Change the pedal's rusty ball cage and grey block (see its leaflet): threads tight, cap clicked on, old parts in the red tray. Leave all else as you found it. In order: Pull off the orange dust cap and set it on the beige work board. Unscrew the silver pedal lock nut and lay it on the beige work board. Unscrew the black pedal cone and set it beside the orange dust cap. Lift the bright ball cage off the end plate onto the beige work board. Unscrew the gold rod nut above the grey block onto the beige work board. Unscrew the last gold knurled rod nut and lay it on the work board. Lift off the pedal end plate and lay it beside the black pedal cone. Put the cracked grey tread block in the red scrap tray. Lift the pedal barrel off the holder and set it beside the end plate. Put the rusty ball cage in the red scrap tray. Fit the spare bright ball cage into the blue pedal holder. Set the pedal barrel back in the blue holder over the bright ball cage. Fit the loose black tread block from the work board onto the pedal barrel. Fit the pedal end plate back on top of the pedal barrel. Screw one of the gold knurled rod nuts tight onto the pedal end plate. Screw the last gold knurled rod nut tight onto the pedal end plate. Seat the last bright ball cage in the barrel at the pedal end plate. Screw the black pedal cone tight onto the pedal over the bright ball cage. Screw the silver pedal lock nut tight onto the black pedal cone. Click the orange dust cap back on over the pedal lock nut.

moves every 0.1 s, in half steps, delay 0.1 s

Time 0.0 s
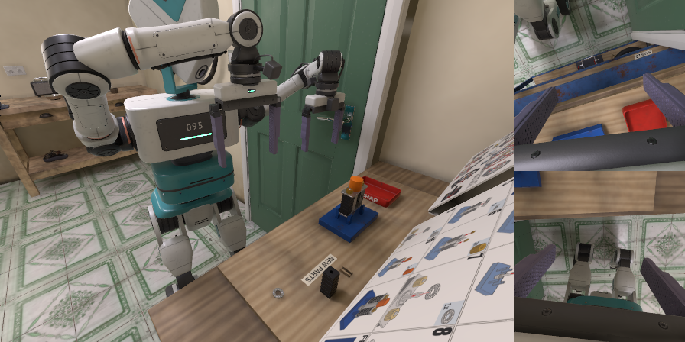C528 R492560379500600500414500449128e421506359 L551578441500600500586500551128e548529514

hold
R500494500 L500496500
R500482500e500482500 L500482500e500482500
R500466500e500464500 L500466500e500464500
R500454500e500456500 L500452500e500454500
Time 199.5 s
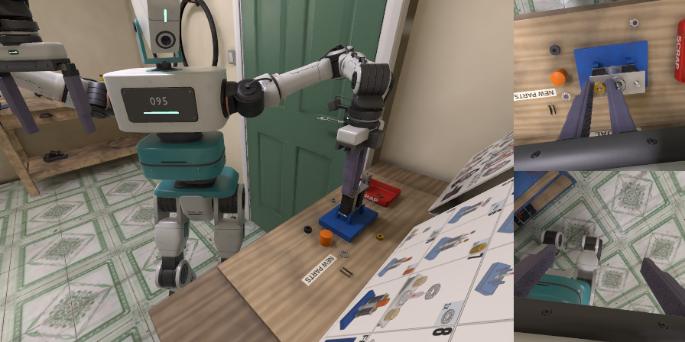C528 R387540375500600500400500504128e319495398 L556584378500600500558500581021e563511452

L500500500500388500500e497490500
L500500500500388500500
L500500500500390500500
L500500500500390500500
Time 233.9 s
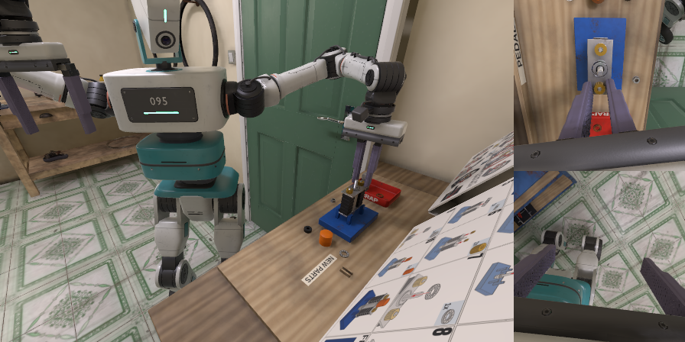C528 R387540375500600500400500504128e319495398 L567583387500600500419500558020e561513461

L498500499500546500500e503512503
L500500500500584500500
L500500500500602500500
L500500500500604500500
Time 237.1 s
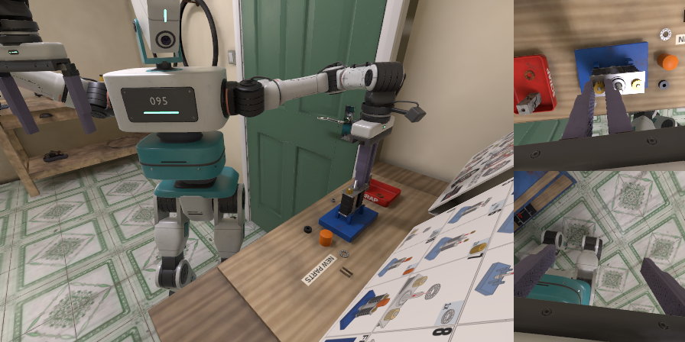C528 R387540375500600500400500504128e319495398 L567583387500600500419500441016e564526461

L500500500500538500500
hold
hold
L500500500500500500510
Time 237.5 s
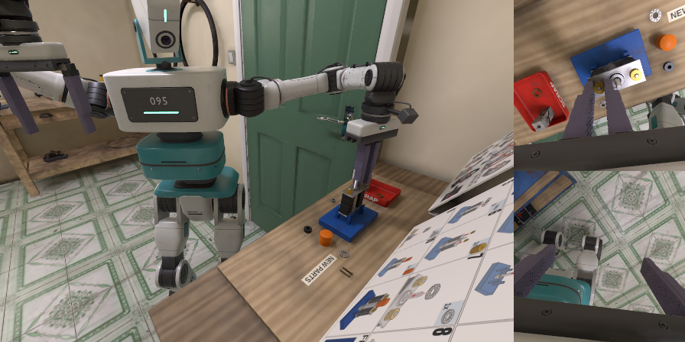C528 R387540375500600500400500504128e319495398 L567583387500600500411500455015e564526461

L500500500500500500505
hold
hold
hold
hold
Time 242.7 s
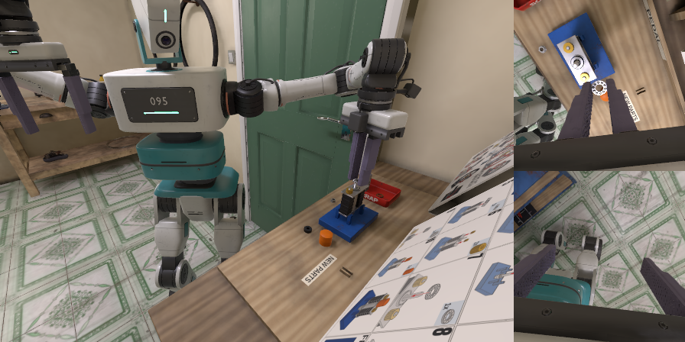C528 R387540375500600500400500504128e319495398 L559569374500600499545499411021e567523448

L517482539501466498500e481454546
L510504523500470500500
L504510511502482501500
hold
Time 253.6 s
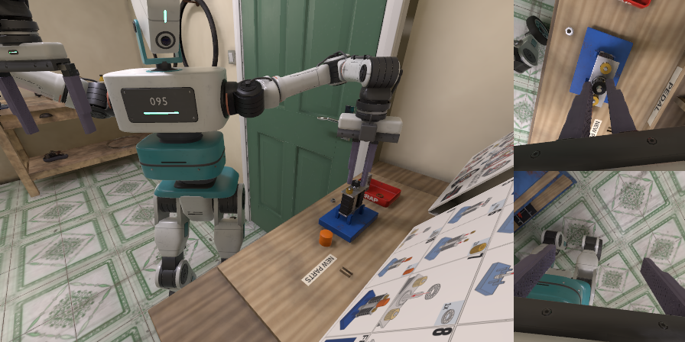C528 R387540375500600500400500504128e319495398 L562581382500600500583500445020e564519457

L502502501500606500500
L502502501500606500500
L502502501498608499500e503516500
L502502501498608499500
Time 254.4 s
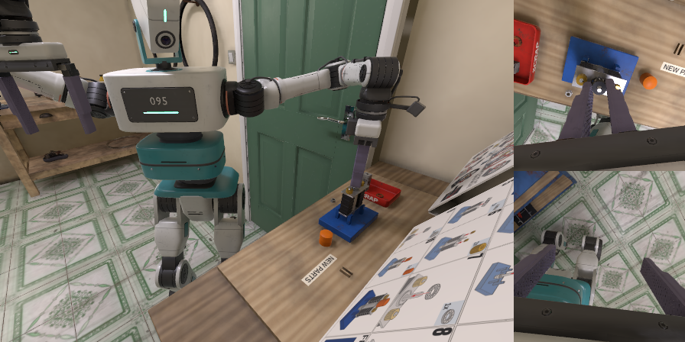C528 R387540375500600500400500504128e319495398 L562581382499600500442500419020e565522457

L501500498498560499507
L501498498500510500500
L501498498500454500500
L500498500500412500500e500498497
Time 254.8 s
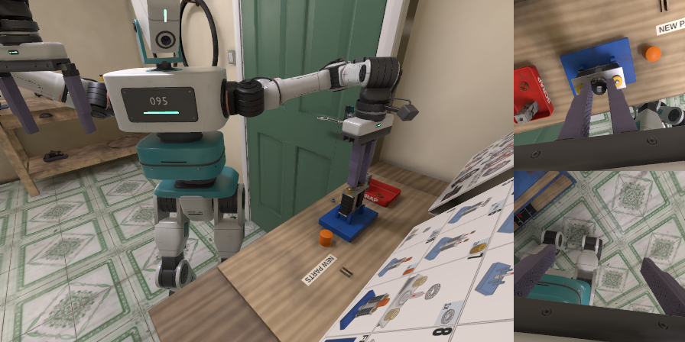C528 R387540375500600500400500504128e319495398 L562581382500600500421500438028e565522457

L499500502500392500500
L499500502500388500500
L500500500500390500500
L500500500500390500500
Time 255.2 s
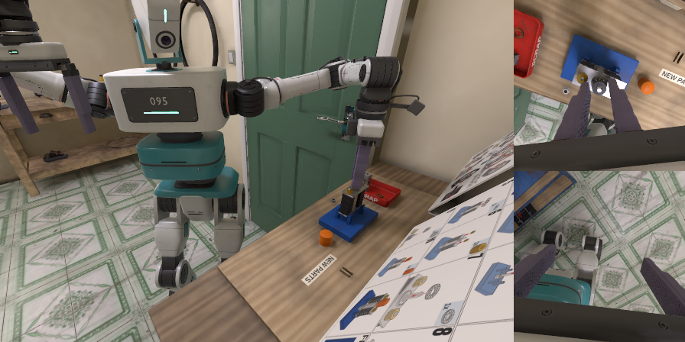C528 R387540375500600500400500504128e319495398 L562580382500600500489500401027e564521457

L500500500500390500500e499496502
L500500500500390500500
L500500500500390500500
L500500500500388500500
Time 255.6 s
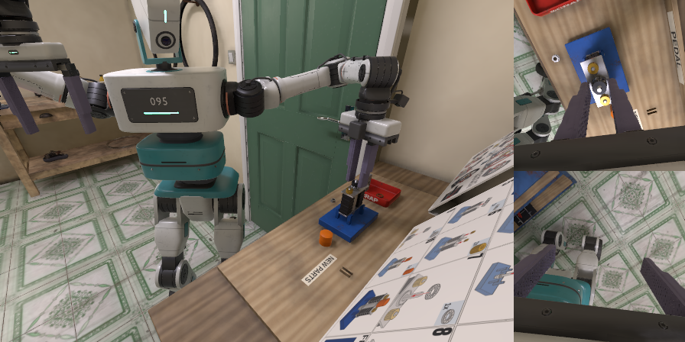C528 R387540375500600500400500504128e319495398 L562581382500600500566500425027e564519457

L500500500499390502500
L500500500500390503500e499494502
L500500500502390501500
L500500500500390500500
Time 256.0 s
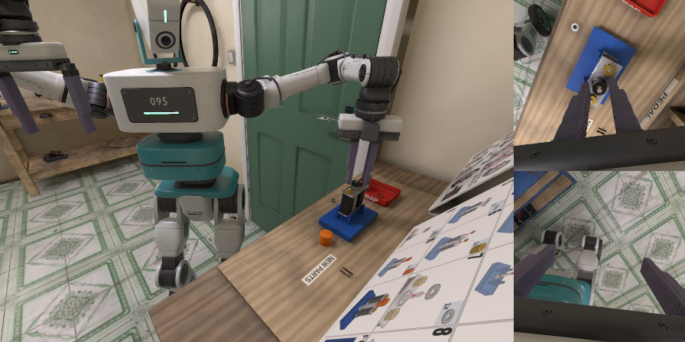C528 R387540375500600500400500504128e319495398 L562580382500600500600500498027e563517457

L500500500500388500500
L500500500500388500500
L500500500500390500500e497490500
L500500500500390500500
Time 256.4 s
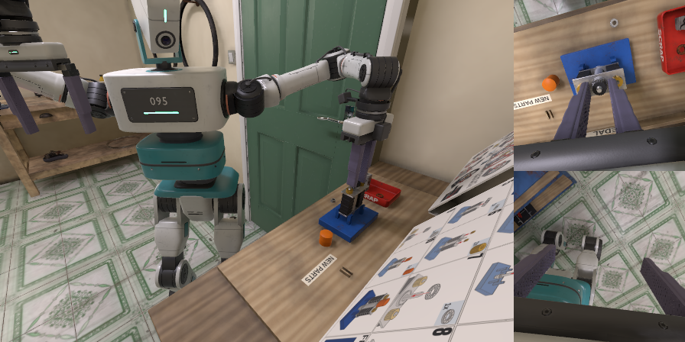C528 R387540375500600500400500504128e319495398 L562581382500600500568500573027e562513457

L500500500500390500500
L500500500499390502500
L500500500499390502500
L500500500500390500500
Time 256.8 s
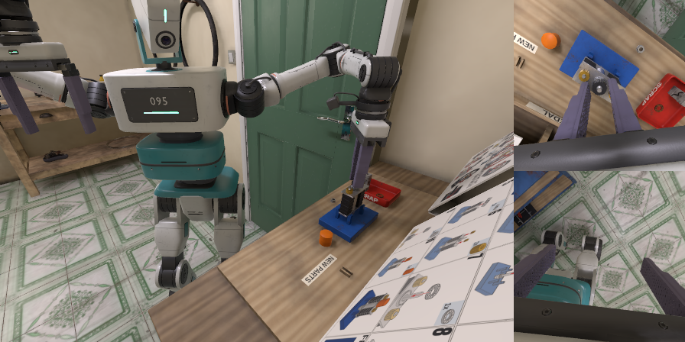C528 R387540375500600500400500504128e319495398 L562581382500600500492500600027e561509457

L500500500500390500500e496488499
L500500500500398500473
L500500500500438500500
hold
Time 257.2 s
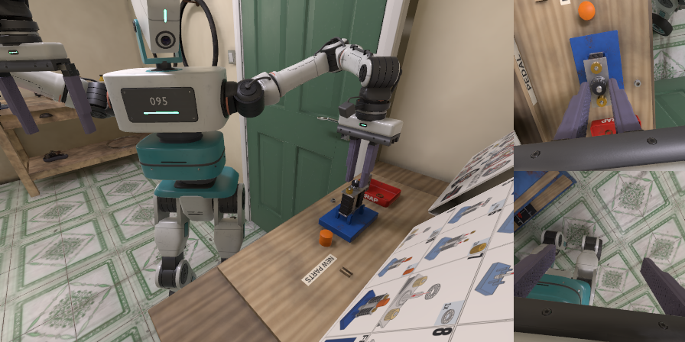C528 R387540375500600500400500504128e319495398 L562581382500600500425500567027e560507457

L500500500500500500500
hold
L500500500
hold
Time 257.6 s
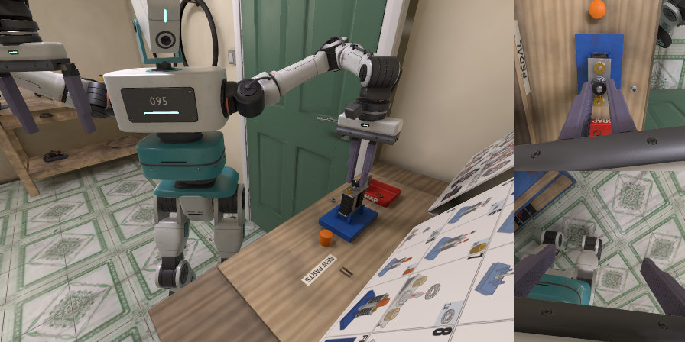C528 R387540375500600500400500504128e319495398 L562581382500600500424500565020e560507457

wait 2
L500500500500546500500
L500500500500594500500
L500500500500610500500
L500500500500610500500
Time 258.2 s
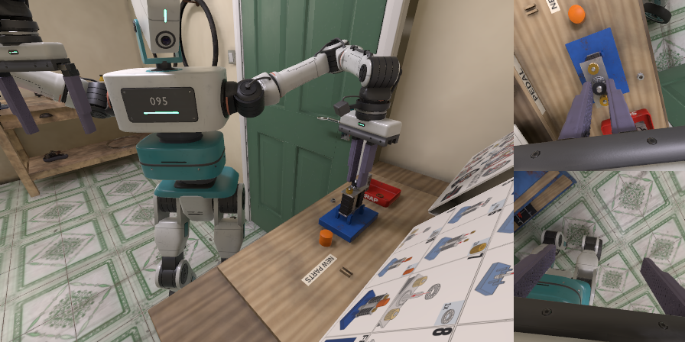C528 R387540375500600500400500504128e319495398 L562581382500600500469500595020e561509457

L500500500500610500500
L500500500500610500500
L500500500500610500500
L500500500500610500500e507524501
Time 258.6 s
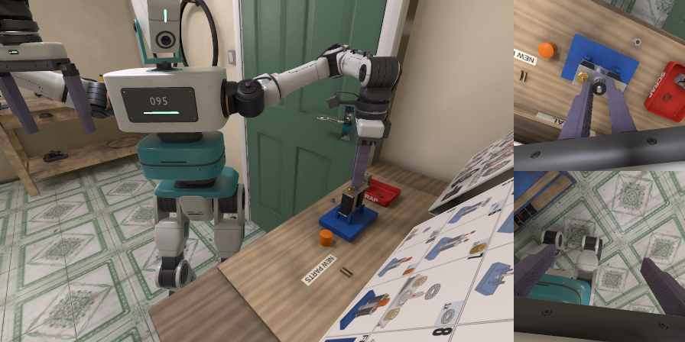C528 R387540375500600500400500504128e319495398 L562581382500600500549500587020e562513457

L500500500500610500500
L500500500500610500500
L500500500500612500500
L500500500500612500500
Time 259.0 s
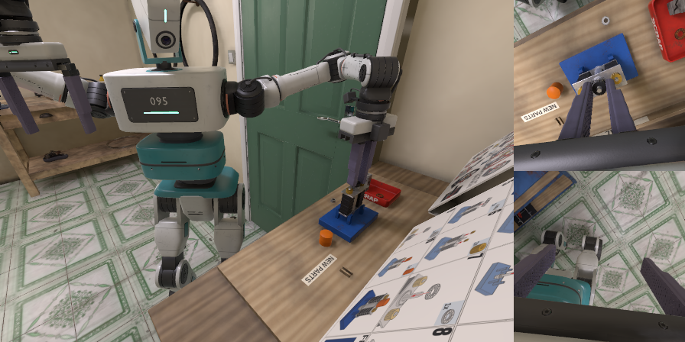C528 R387540375500600500400500504128e319495398 L562581382500600500598500522020e563516457

L500500500500610500500
L500500500500610500500
L500500500500610500500
L500500500500610500500e504516498
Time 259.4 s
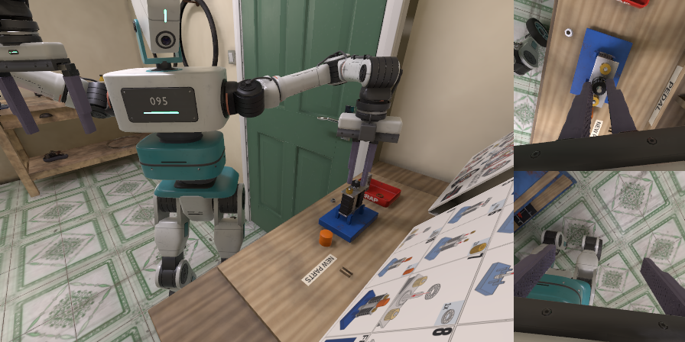C528 R387540375500600500400500504128e319495398 L562581382500600500582500443020e564518457

L500498500500610500500
L498498499500610500500
L500498500500610500500
L500498500500612500500
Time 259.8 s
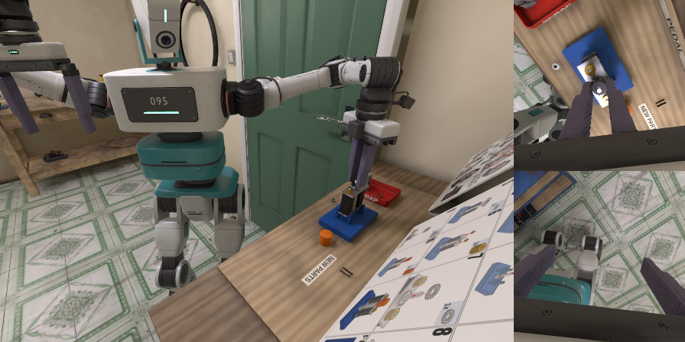C528 R387540375500600500400500504128e319495398 L562581382500600500513500401020e564521457

L500498500500612500500
L500498500500610500500e503512500
L500498500500610500500
L500498500500602500510
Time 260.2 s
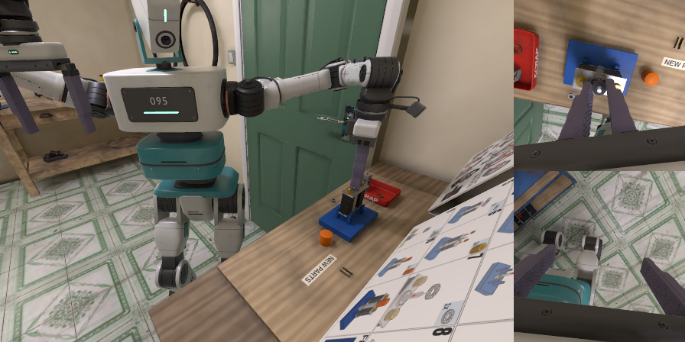C528 R387540375500600500400500504128e319495398 L562581382500600500435500424020e565523457

L500500500500562500506
L500500500500510500500
L500500500500454500500
L500500500500410500500e499496502
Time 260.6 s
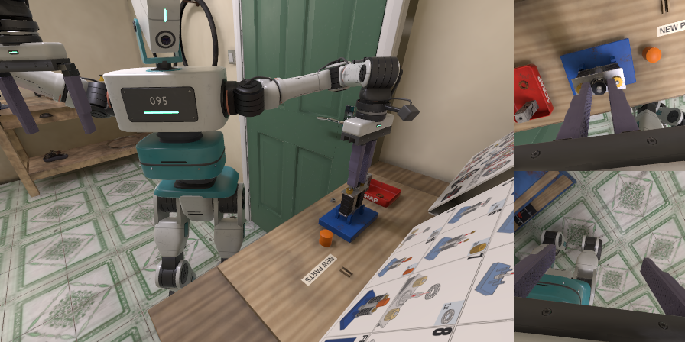C528 R387540375500600500400500504128e319495398 L562581382500600500426500433026e565523457

L500500500500392500500
L500500500500390500500
L499500502500390500500
L500500500500390500500e499496502
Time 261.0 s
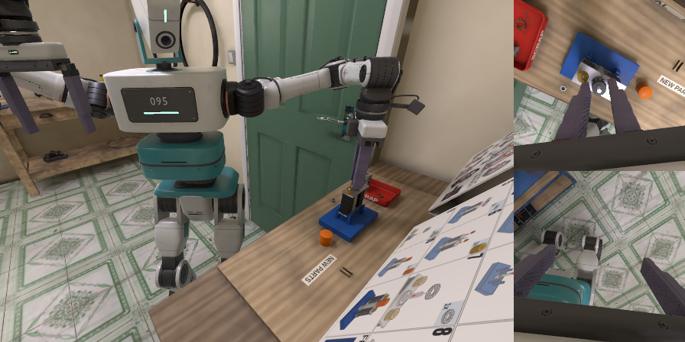C528 R387540375500600500400500504128e319495398 L562581382500600500499500400026e564521457

L500500500500390500500
L500500500500388500500
L500500500500388500500
L500500500500390500500
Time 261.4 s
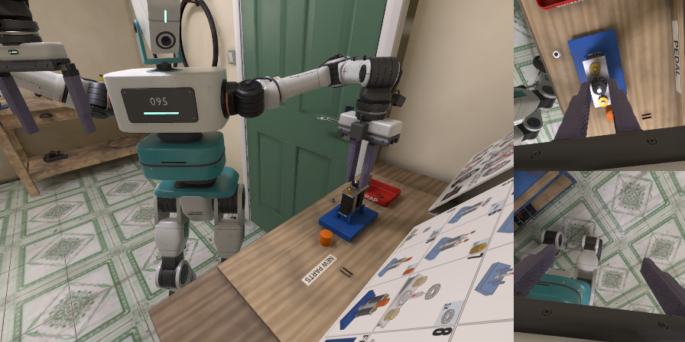C528 R387540375500600500400500504128e319495398 L562581382500600500574500432026e564519457

L500500500500390500500e499494502
L500500500500390500500
L500500500499390502500
L500500500499390502500
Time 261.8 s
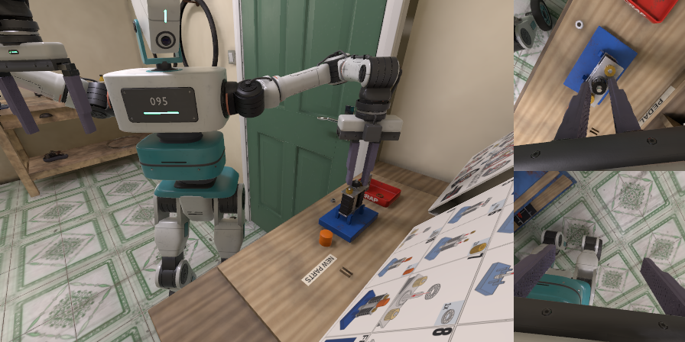C528 R387540375500600500400500504128e319495398 L562581382500600500600500509026e563517457

L500500500500390500500
L500500500500390500500e498492499
L500500500500388500500
L500500500499390502500
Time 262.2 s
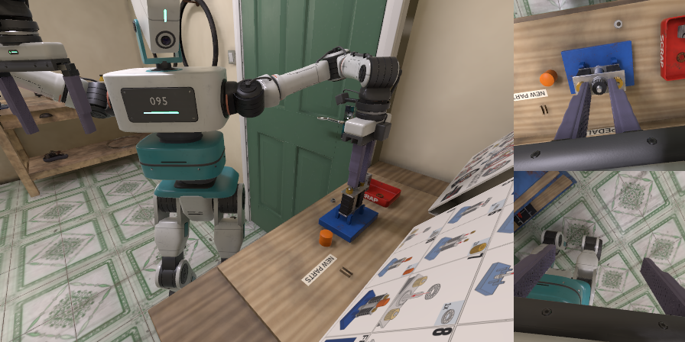C528 R387540375500600500400500504128e319495398 L562581382500600500560500580026e562514457

L500500500499390502500
L498500499500390500500
L500500500502390501500
L500500500500390500500e494486501
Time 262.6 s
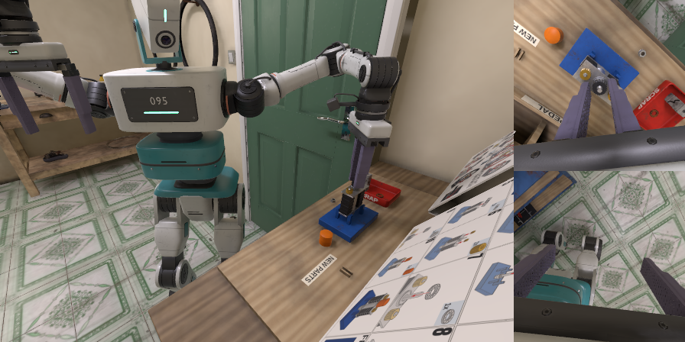C528 R387540375500600500400500504128e319495398 L562581382500600500482500598026e561510457

L500500500500388500500
L500500500500396500473
L500498500499438502500
L500500500499490502500
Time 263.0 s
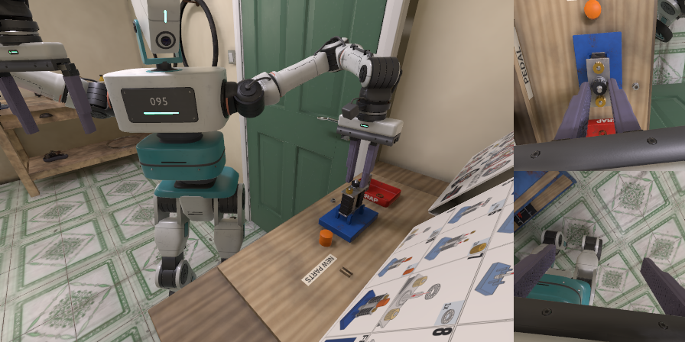C528 R387540375500600500400500504128e319495398 L562581382500600500424500565026e560507457

L500500500500548500500
L500500500501590498500
L500500500500608500500
L500500500500610500500
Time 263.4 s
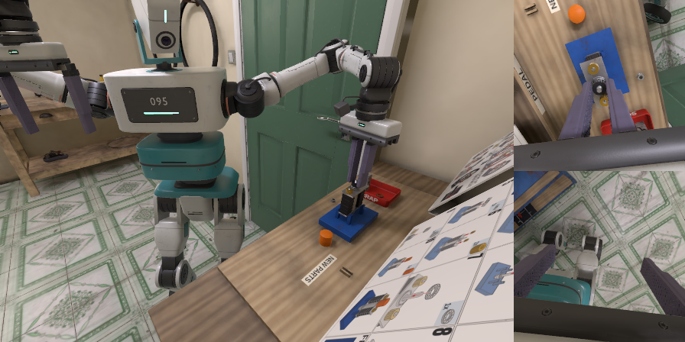C528 R387540375500600500400500504128e319495398 L562581382500600500469500595020e561509457

L500500500500610500500
L500500500500610500500e507522501
L500500500500610500500
L500500500500610500500
